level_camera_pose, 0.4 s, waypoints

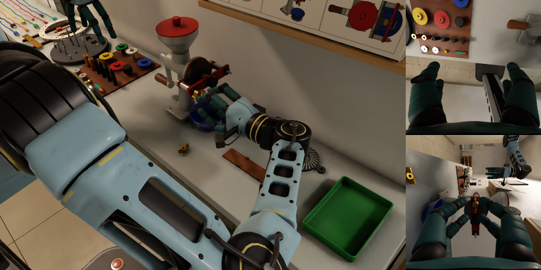R -25 448 577, -70 6 72, -4 -100 5, 18, tips 18 -17 131, 19 17 131, -19 17 131, -19 -17 131. L -333 373 831, 0 100 0, 76 0 -65, 112, tips 19 66 131, 19 -66 131, -19 -66 131, -19 66 131. Base. Camera 595, -6 69 72, 100 8 0
R494612394430506572496400505018t500500500i500500500m500500500r500500500 L417593458500600500576500435112t500500500i500500500m500500500r500500500 B500500500

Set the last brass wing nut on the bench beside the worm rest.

R489611400431500572500400501018t500501499
